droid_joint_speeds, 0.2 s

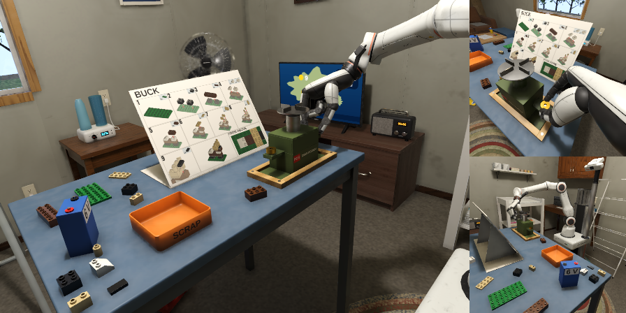R joints 32 15 90 22 88 -79, 601 -112 97, -13 46 -88, 96 30 1, 9, tips 22 45 176, 22 87 178, 9 64 89, -14 60 80, -31 59 72. Torso joints 251. Base. Camera 57 679 398, 71 -60 -37, -67 -74 -9

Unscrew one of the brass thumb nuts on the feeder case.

[-0.16, 0.83, -1.16, -0.91, 1.54, -1.36, 1.00, 0.000, 0.000, 0.000, 0.000, 0.000, 0.000, 0.000, 0.000, 0.000, 0.000, 0.000, 0.000, 0.000, 0.000, 0.000, 0.000, 0.000, 0.000, 0.00]
